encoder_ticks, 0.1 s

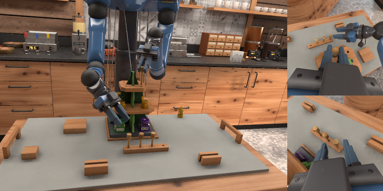R joints 5 27 77 40 -70 -52, 718 -137 146, 56 55 -62, 70 -71 0, 42. L joints -25 21 124 4 -94 -3, 572 -35 324, 67 -39 -62, -50 -86 0, 18. Torso joints 666. Base. Camera 1493 -255 541, -91 23 -34, 22 97 8
2105,2358,2922,2499,1250,1457,42,1758,2290,3455,2090,982,2017,18,666,0,0,2048

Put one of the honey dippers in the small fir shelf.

2104,2358,2922,2498,1250,1458,42,1756,2286,3454,2084,987,2021,0,666,0,0,2048
